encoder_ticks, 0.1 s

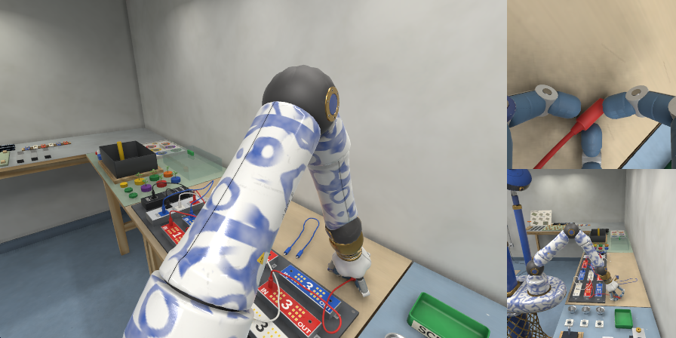R joints -17 43 -10 111 -55 0 131, 606 61 6, 47 -2 -88, 38 -90 23, 21, tips 0 -19 132, 16 10 132, -16 9 132. Torso joints 573. Base. Camera 46 -135 538, 62 69 -37, 75 -66 1
1852,2533,1932,3308,1424,2045,3534,21,0,-19,132,16,10,132,-16,9,132,573,0,0,2048

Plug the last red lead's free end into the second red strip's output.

1844,2540,1923,3306,1427,2038,3535,21,0,-19,132,15,9,132,-16,9,133,573,0,0,2048
